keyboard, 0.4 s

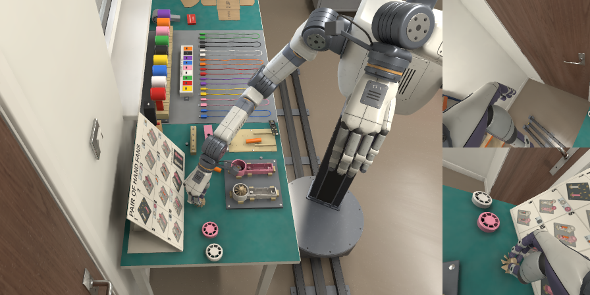R -49 1302 736, 0 100 0, -61 0 -79, 7, tips 15 35 124, 24 57 126, 5 57 124, -10 41 58, -22 41 53. L 242 584 453, 0 100 0, 41 0 91, 96, tips 15 12 123, 21 -106 124, 4 -106 125, -13 -107 122, -28 -104 102. Base. Camera 1342, 2 80 60, 100 -2 0

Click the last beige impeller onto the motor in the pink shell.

R> d44 r42 w42 e2 x7 thumb 0 3 -1 index 0 -1 -1 ring 0 1 -1
